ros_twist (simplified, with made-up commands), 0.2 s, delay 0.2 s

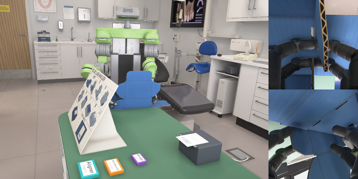R 640 -102 788, 11 69 -71, -82 47 33, 63, tips 18 -40 140, 18 39 140, -18 39 140, -18 -39 140. L 575 98 742, 2 0 -100, -14 99 -1, 0, tips 18 8 127, 18 -3 127, -18 -7 128, -18 7 128. Base. Camera 1882 -158 1216, -96 12 -27, 11 99 3

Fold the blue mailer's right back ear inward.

right_twist: {linear: {x: -0.093, y: 0.040, z: 0.026}, angular: {x: 0.08, y: 0.92, z: -0.63}}
right_gripper: {position: 0.062}
right_thumb: {thumb_x: 0.000, thumb_y: 0.000, thumb_z: 0.000}
right_index: {index_x: 0.000, index_y: 0.000, index_z: 0.000}
right_middle: {middle_x: 0.000, middle_y: 0.000, middle_z: 0.000}
right_ring: {ring_x: 0.000, ring_y: 0.000, ring_z: 0.000}
left_twist: {linear: {x: 0.000, y: 0.000, z: 0.000}, angular: {x: 0.00, y: 0.00, z: 0.00}}
left_gripper: {position: 0.000}
left_thumb: {thumb_x: 0.000, thumb_y: 0.000, thumb_z: 0.000}
left_index: {index_x: 0.000, index_y: 0.000, index_z: 0.000}
left_middle: {middle_x: 0.000, middle_y: 0.000, middle_z: 0.000}
left_ring: {ring_x: 0.000, ring_y: 0.000, ring_z: 0.000}
cmd_vel: {linear: {x: 0.000, y: 0.000}, angular: {z: 0.00}}
